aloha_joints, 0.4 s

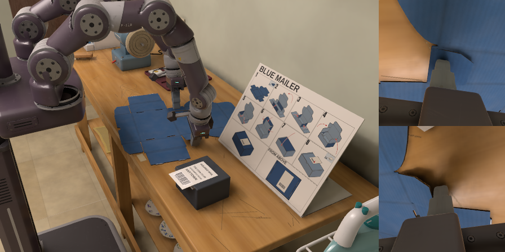R joints 19 48 28 84 43 29 -46, 462 -246 19, 7 33 -94, -21 -92 -34, 0. L joints -15 60 19 66 19 36 -12, 522 20 17, -3 -19 -98, -20 -96 19, 0. Torso joints 738. Base. Camera -54 -1175 724, 40 76 -52, 88 -47 0
[-0.263, 1.043, 0.332, 1.148, 0.332, 0.626, -0.214, 0.00, 0.324, 0.835, 0.492, 1.463, 0.751, 0.510, -0.795, 0.00, 0.738, 0.000, 0.000, 0.000]

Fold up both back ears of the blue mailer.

[-0.263, 1.048, 0.332, 1.144, 0.334, 0.625, -0.216, 0.00, 0.330, 0.823, 0.509, 1.454, 0.816, 0.554, -0.855, 0.00, 0.738, 0.000, 0.000, 0.000]
